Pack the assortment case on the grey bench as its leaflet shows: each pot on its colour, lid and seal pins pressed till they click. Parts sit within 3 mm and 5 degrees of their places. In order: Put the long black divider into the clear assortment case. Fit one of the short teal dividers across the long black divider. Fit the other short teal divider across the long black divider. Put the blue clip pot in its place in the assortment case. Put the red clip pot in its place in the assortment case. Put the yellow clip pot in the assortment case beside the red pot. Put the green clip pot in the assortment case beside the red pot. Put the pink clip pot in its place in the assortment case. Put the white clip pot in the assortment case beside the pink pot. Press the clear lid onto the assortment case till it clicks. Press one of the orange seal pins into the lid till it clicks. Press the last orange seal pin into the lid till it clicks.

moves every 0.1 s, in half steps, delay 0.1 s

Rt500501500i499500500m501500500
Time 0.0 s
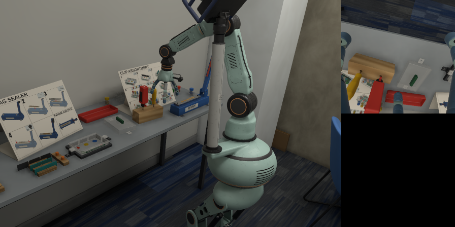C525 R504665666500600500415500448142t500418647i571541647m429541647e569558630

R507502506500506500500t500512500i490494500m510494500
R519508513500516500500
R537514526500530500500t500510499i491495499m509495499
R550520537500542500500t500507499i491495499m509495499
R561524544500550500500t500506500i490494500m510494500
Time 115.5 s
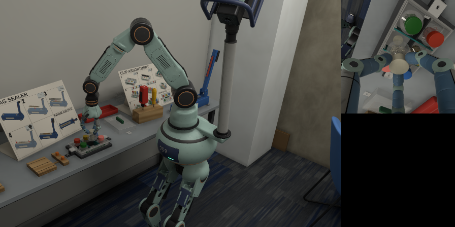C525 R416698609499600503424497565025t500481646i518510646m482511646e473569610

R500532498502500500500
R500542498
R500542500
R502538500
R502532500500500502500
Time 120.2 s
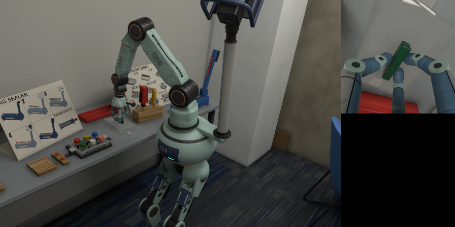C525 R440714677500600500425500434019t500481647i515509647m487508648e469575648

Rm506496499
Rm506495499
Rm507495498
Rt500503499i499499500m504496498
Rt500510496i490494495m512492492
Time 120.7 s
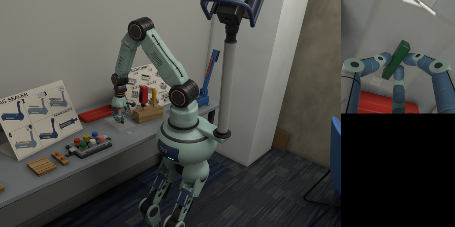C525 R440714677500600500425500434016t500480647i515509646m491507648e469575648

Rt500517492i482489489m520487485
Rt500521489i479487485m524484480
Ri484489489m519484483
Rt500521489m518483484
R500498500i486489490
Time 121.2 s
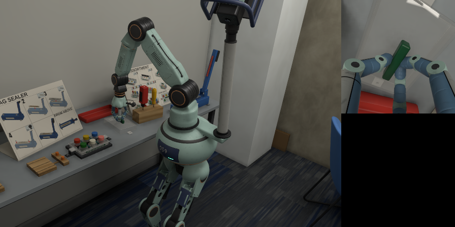C525 R440714677500600500425500434008t500482646i508506643m496506645e469575648

R499486498t500520490
R498474493500504500500
R492466475500516500500
R483462452500530500500i486489490m517482485
R472458429500544500500
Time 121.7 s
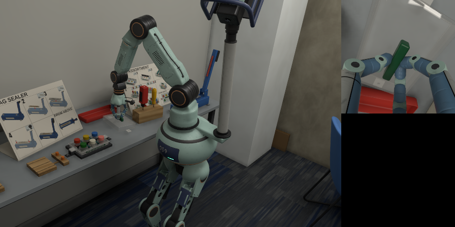C525 R438707671499600500417500444008t500482647i508506643m497506645e473570643

R466454413500556500500
R462454404500562502500t500521489i486489490m516481485
R460460403498562501500
R456468402498564500500
R454476404498564500500i487488490m515481485
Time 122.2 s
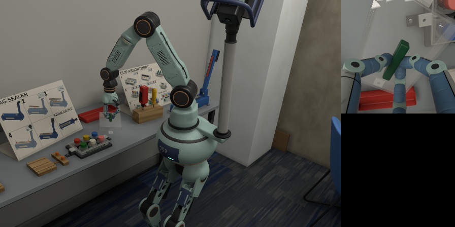C525 R428696646499600501400500497008t500482647i508506643m497506645e478565626

R450486403498564501500
R448494404498564501500
R447498406498562501500i487489491m514480486
R450500413498558501500
R458502430498546501500
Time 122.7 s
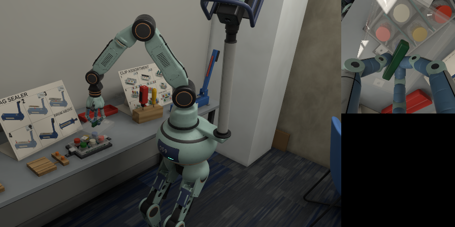C525 R414694621499600501415499552007t500482647i508505644m496506646e474568616

R469508449498534501500
R482516473498520501500
R494520492t500522488i488489491m514479485
R498514500
hold
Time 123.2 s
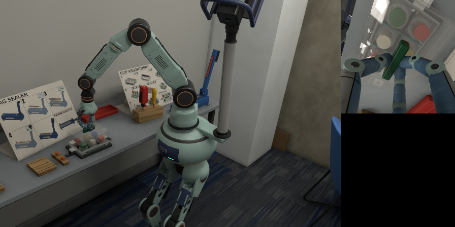C525 R410697614499600500425499566007t500482647i508505644m496506646e470571613

Ri489489492m513479486
hold
hold
R499506504497506495500
R498514508494510492500
R499522506496508493500
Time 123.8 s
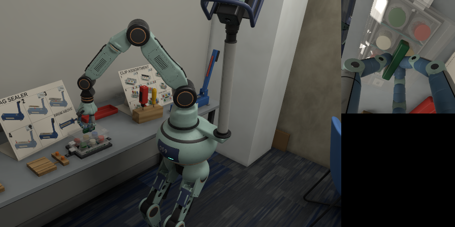C525 R410699614502600498427503568007t500482647i508505644m496506646e468573614

R500524502t500523487i490489492m512478486
R500522500
R502518500
R502516500i491489493m511478486
R500516500
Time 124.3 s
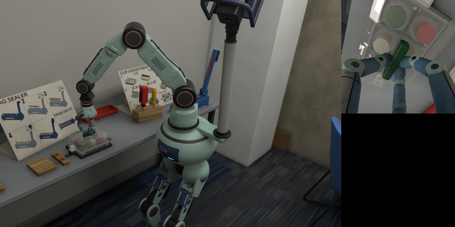C525 R410705615503600497428504570007t500482647i508505644m496505646e464576614

R500514500
R500514500
R500518500
R500524500
R500524500t500521489i483490488m520486483
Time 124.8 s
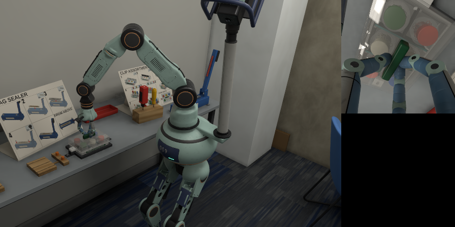C525 R410707615503600497428504569007t500481646i508505643m496505645e462578614

R500520500
R500512500
R500502500
hold
hold
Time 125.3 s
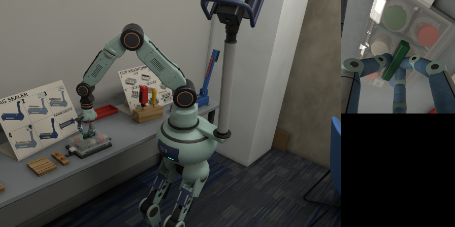C525 R410707614503600497428504569007t500482646i508506643m497506645e463578614

R500502500t500515494i488492492m515488489
R500500500t500505498i496497498m505496497
R500498500t500499500i501500500m499500500
R500496500t500497500i502501500m498501500
R500480500t500496499i504502499m496502499
R498462500t500494500i507503501m485506500
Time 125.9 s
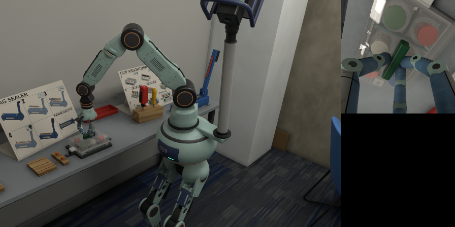C525 R410705614503600497428504569014t500478646i510507644m494508646e464576614

R493460494502496499500t500496500i508503502m484505500
R484472483505492497500t500500501i507503502m489503501
R464492462508482494500t500503500i504502502
R446510443511472488500i503501501m499499501
R431522429517464484500t500501500
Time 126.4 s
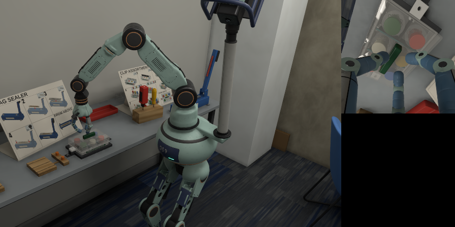C525 R403700607508600504420504560030t500477646i519511646m480512646e462579609

R421528418517460482500
R420532416515460481500
R421532418513460481500
R435528432511466482500
R450524446508474485500
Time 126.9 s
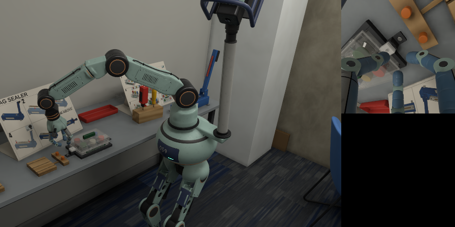C525 R383707587522595523405514529030t500477647i520511646m480511647e445612595

R471522468504484491500
R487520486
R495512497500498500500
R498504500
hold
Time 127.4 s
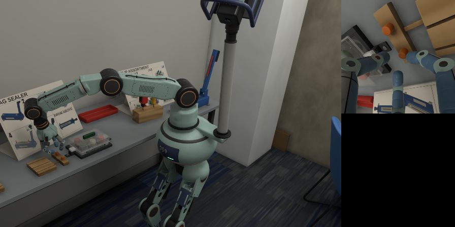C525 R379711582524593527404518522030t500477647i520511646m480511647e442626592

hold
R498514500t500505500i496498500m504498500
R498526500
R498530500t500505500m504498500
R500524500t500505500i496498500m505498500
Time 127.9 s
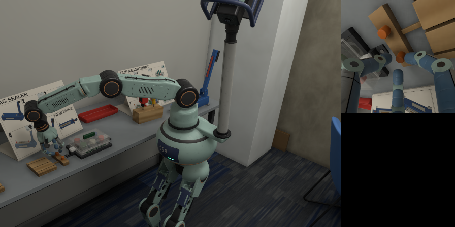C525 R378715582524593527404518522022t500482647i517509646m483510647e441629592

R500514500t500505500i496498500m504498500
R500504500t500505500i496498500m505497500
Rt500505500i497498501m505497500
Rt500499500i497498501m500499500
Rt500507496i493496496m509495495
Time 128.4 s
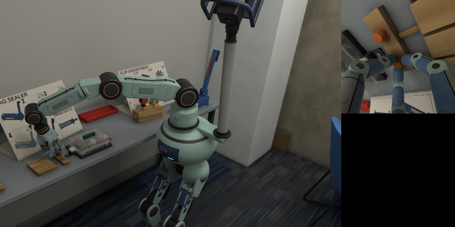C525 R378717582524593527404518522013t500486648i512507647m487508648e441630592

Rt500519489i479488485m524486483
Rt500527483i471483475m533481473
Rt500523486i475486480m528483478
Rm528483478
hold
hold
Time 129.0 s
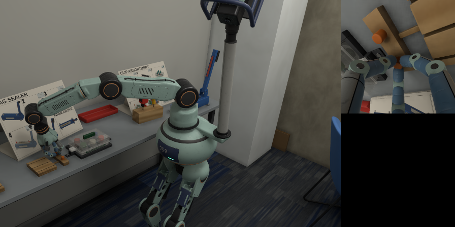C525 R379717582524593527404518522009t500488646i510506645m489507646e441630592

R500480500
R501462502500498502500
R512456511498496501500
R526460519496496501500
R545466534495494503500
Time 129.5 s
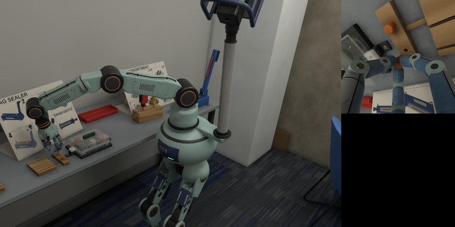C525 R381709584522594526403517520009t500488646i510506645m489507646e444617593

R561474544493490504500t500523485i473485478m529481475
R557480543493490504500t500526482i470483474m532480471
R542490531495494503500t500529480i468482470m535478467
R523506516t500528481i468482471m534479468
R507518506t500522486i474485479m529482476
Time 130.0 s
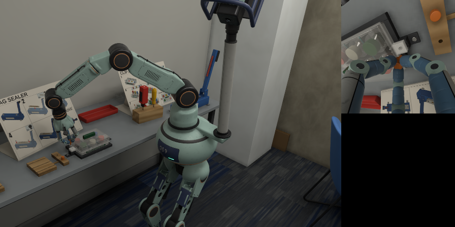C525 R393705593517596522402514512008t500489645i510506645m489507646e452596597

R500516500t500521487i475486480m528482478
R500506500
hold
hold
hold
R500504500502498499500
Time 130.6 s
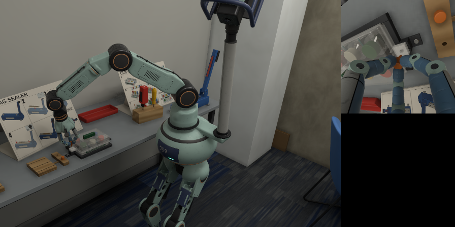C525 R393707593517596523402515513008t500489646i510506645m489507646e451598597

R502510500505498497500
R502512499504500499500
R500510498
R500510500
R500512500
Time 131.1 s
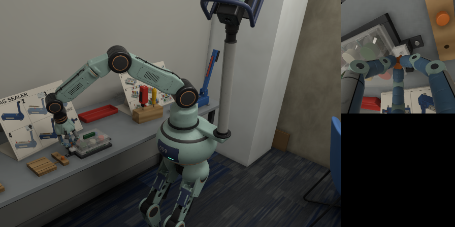C525 R394710593518595525402515512008t500489646i510506645m489507646e450600596

R500512500
R500512500t500523486i473485479m529481476
R501514502t500526483i470483474m532479471
R501516502t500528481i468482470m535478467
R501516502t500529479i466481468m537477465
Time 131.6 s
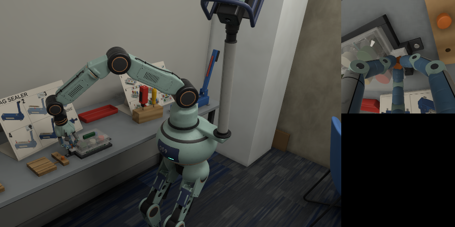C525 R394712593518595525402515512008t500489646i510506645m488507646e449601596

R501518502
R503520505i467481469
R503524505
Rt500530479m537479465
R503518505
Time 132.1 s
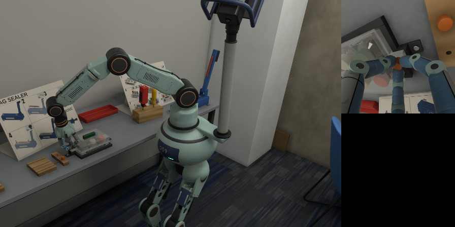C525 R394714593517595525402515512008t500489645i509506644m488506646e449602596

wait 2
R501514502t500519489i478487484m525486482
R501510502t500503498i496497498m505497498
R500506500t500498500i501501500m499501500
R498502500t500497500i503502500m497502500
R499496498t500493500i507504500m494504500
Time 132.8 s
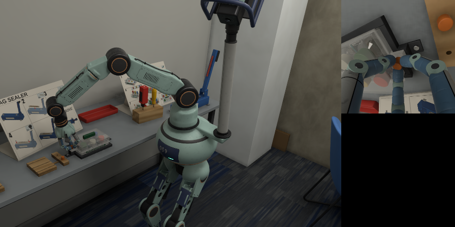C525 R394714593518595525402515512012t500486646i511506645m487508647e449602596

R497488497t500491500i509505501m493504500
R497474497t500491501
R499462498t500493501i504502501m497501500
R501466496496492501500t500495501
R500478492489484503500t500500501i501500501
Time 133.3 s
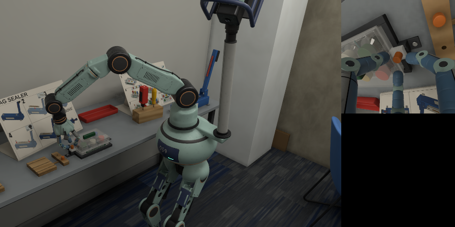C525 R393707592517595525402515512031t500475646i519511646m480511646e451598596

R498490485480474505500t500502500
R495498478475462510500t500503500m501500500
R497502472471454516500
R495504470468450519500
R495506470470448521500
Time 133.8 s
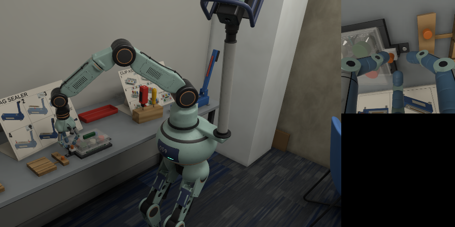C525 R392706586503600507403504476030t500477647i520511647m480511646e456589599

R495508470473448524500
R495508470475448527500
R495508470479450528500
R496508476483458527500
R496510483486466523500
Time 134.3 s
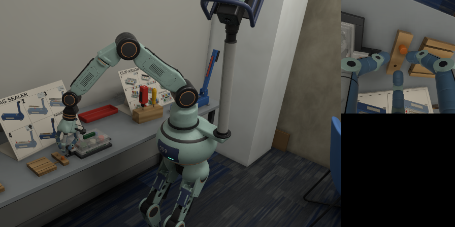C525 R390708577482597481427474437030t500477647i520511647m480511646e459585601

R499512489492480515500
R499514496496490507500
R499510498
hold
hold
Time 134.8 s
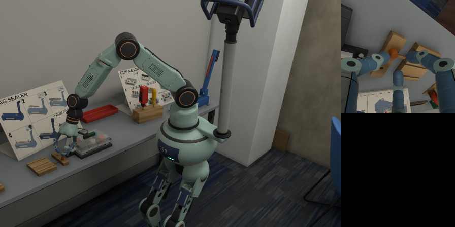C525 R389711575476593473439464429030t500477647i520511647m480511646e458586601

hold
R500514500t500505500i495498500m504498500
R500528498
R500530498t500505500i495498500m504498500
R500524500t500505500i495497500m504497500
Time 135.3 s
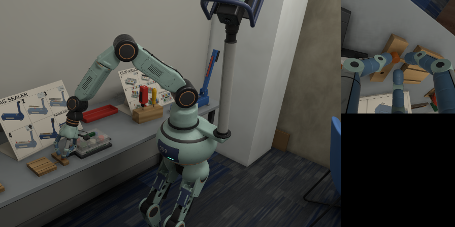C525 R389715575476593473439464430021t500482647i516509647m484510647e456588601

R501514502t500505500i496497500m504497500
Rt500505500i495497500m504497500
R500502500t500504500i495497500m501500500
Rt500505497i491495495m509495495
Rt500517489i477486482m524486483
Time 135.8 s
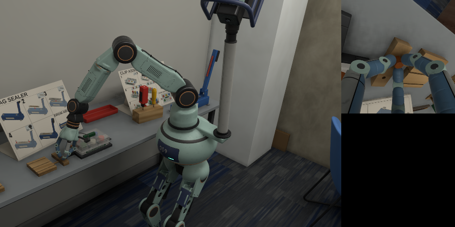C525 R389717575476593473439464430012t500488647i512507648m487508647e456589601

Rt500524484i469482473m532481474
Rt500520488i474486480m528485480
Rt500520488m528485479
Ri474487480
Rm528484479
hold
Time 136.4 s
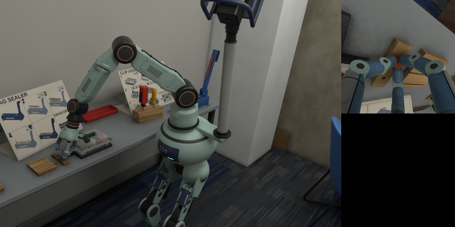C525 R389717575476593473439464430009t500489645i510505646m487507646e455589601

hold
R500482498
R502460500
R511442505t500521486i472486478m530484476
R524432510502502499500t500521487i473486479m529484478
R538428514503502497500t500521486i472486478m530483476
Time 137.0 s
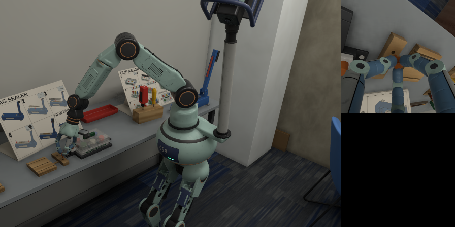C525 R391708575476593473439464430008t500489645i510505646m487507646e462581602

R543432517503500497500
R535448515t500524484i469484474m533482472
R524466510502500499500t500526482i466482470m536480468
R512484503i467483471m535480469
Rt500520488i472487479m530483477
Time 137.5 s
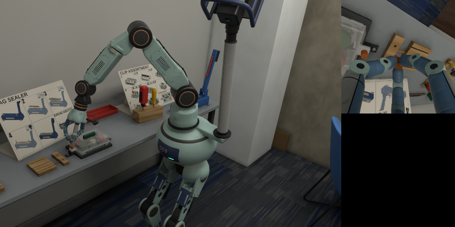C525 R400694579477594475438466429008t500490645i510505646m487507646e472571605

Rt500519488i474487480m528484478
R500500500500500498500m529484478
Ri473487480
hold
B499500500
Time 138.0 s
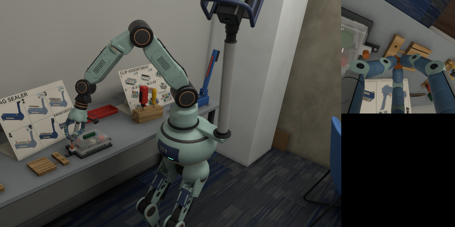C525 R400693579478594476437467429008t500490645i510506646m487507646e472571605

B492500500
B479501500
R503498505 B464502500
B452502500
B445502501
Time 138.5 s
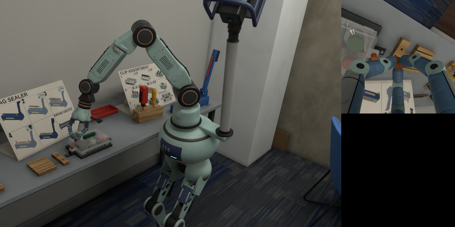C525 R407694587478595476437468429008t500490645i510506646m487507646e482571615

B442503501
B444503500
B449502500
B460502500
B472501500
